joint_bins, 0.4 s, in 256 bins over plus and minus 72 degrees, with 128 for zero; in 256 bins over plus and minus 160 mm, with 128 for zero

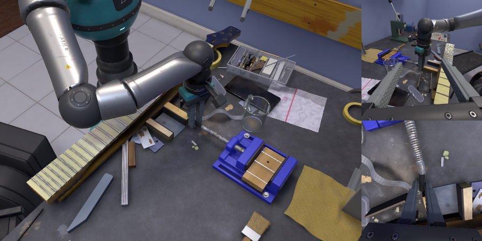R joints 64 33 -78 108 -112 94 94, 363 -65 20, 0 0 -100, -38 -93 0, 13. L joints -13 39 31 124 120 -80 135, 299 173 215, 29 -94 -17, -93 -31 18, 80. Torso joints 156. Camera 664 -551 719, -37 51 -77, 81 58 0

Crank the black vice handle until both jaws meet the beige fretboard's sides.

128 128 129 129 129 130 134 32 128 128 128 128 128 128 128 255 128
